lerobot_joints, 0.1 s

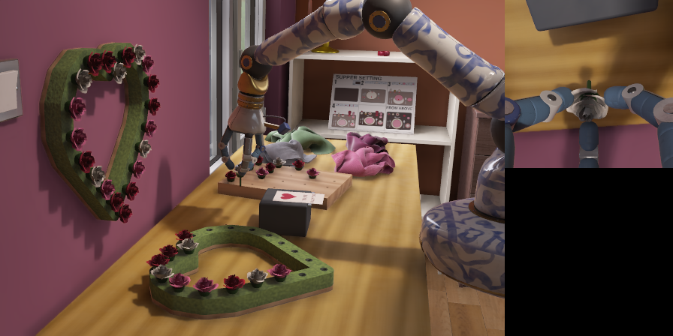R joints -2 46 -25 74 22 55 -79, 644 -134 138, 14 -3 -99, 60 80 6, 31, tips 0 -23 146, 21 12 146, -20 12 146. Torso joints 532. Base. Camera 305 1253 529, 21 -94 -27, -97 -22 1
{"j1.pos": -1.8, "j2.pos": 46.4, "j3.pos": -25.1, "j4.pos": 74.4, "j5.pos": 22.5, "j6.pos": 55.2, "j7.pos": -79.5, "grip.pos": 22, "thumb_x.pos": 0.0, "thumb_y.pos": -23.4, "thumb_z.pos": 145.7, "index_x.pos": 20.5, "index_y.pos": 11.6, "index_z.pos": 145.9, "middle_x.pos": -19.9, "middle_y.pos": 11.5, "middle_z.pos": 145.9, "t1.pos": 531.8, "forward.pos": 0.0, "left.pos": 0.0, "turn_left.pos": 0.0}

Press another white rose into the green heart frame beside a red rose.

{"j1.pos": -6.6, "j2.pos": 47.0, "j3.pos": -24.8, "j4.pos": 73.4, "j5.pos": 23.0, "j6.pos": 55.7, "j7.pos": -80.4, "grip.pos": 11, "thumb_x.pos": 0.0, "thumb_y.pos": -20.0, "thumb_z.pos": 145.2, "index_x.pos": 15.9, "index_y.pos": 9.0, "index_z.pos": 144.2, "middle_x.pos": -15.2, "middle_y.pos": 8.9, "middle_z.pos": 143.9, "t1.pos": 532.8, "forward.pos": 0.0, "left.pos": 0.0, "turn_left.pos": 0.0}
